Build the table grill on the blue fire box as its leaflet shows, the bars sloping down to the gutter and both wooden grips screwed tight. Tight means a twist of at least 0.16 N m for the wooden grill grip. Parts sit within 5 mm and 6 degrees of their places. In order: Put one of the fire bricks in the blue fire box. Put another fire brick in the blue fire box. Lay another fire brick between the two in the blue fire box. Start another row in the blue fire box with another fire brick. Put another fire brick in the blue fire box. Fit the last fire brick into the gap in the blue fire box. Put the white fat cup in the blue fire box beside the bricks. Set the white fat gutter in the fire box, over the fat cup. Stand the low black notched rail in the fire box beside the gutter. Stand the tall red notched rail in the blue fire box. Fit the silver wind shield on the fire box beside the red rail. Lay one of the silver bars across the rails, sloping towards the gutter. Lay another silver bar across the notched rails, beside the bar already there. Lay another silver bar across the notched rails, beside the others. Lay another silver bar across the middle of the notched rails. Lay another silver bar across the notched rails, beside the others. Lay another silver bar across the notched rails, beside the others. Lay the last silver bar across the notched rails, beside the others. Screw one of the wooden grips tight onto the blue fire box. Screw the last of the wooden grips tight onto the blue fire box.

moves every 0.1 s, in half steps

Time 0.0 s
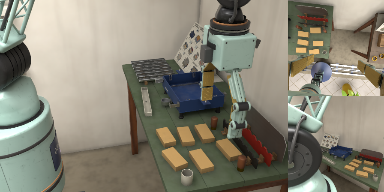C529 R547606414500600500517500401176e468436433

hold
B500505500
B500516500
B499531500
B498544499
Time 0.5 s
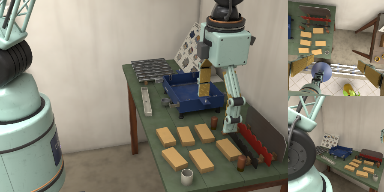C529 R546606423500600501517501401176e467436439

B498550499
B499548499
B499541500
B499528500
B500512500
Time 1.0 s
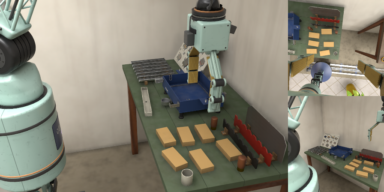C529 R541606444500600499517499401176e462436463

hold
hold
hold
hold
hold
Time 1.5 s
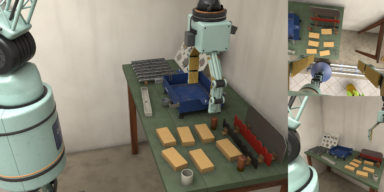C529 R542606443500600500516500401176e462436462

R504514514500500500460
R508530530500500500460
R513550549500500500460
R515562562500500500460
R519570571500500500460
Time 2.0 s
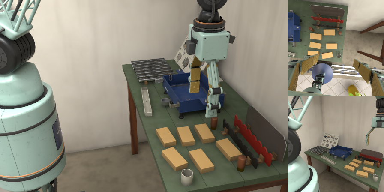C529 R545618455499600500516500401142e470440466

R520574574501498498471
R517574575
R518574573
R520574574
R520574574
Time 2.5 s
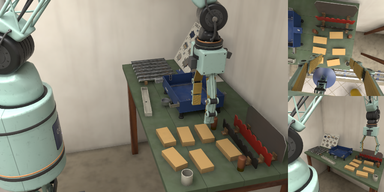C529 R550638475499600499517499401120e487452477

R519574576
R519574576
R520574574
R520576574
R518576573
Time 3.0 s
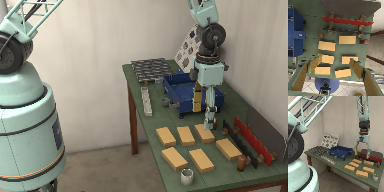C529 R555659495499600499517499401120e502467490

R518574573
R518574568
R516572560
R511558541
R506542522
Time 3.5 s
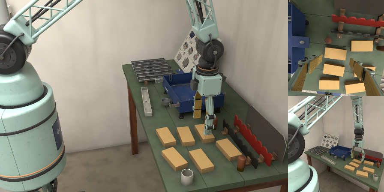C529 R559677510499600499517499401120e514483503

R504520509
R501506503
hold
hold
hold
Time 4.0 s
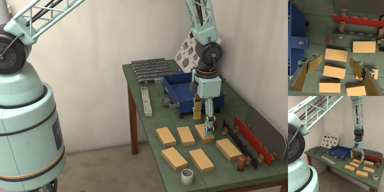C529 R559679511500600500517500401120e515485503

hold
R500512500
R500524500500498500500
R502530501
R500526500
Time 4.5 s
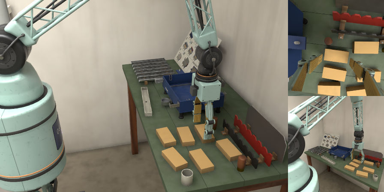C529 R559684511500600500518500402120e517488504

R500524500
R500520500
R500510500
hold
hold
R500500500500500500481
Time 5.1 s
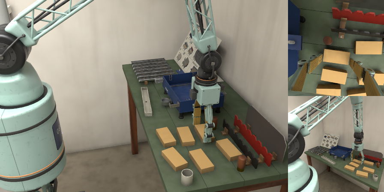C529 R559687511500600500518500402120e519491504

hold
hold
hold
R500496500
R500480500
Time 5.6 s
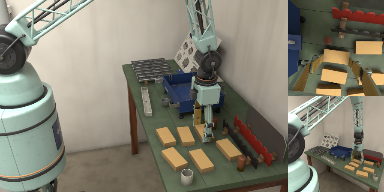C529 R559687511500600500518500402109e519491504

R502460501
R501438503
R500422504
R498414511
R502412517
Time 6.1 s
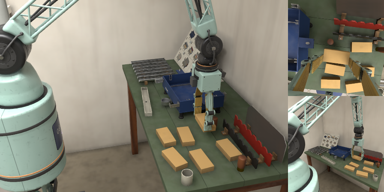C529 R559670512501600500518500402109e510478503

R504412530
R503414543
R505432568
R507456587500498500500
R507484599
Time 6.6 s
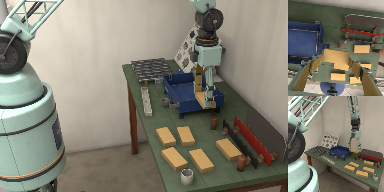C529 R560651527500600499518499402109e499466511

R505504602
R507512603503498499500
R506514605
R506510605
R506512605504498498500
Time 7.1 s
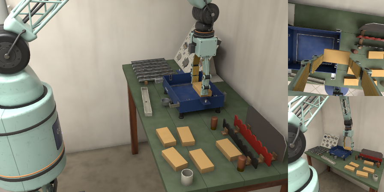C529 R561653555499600498519498402109e498473530

R507512603
R507512603
R507512603503498499500
R507514603
R505520602504498498500
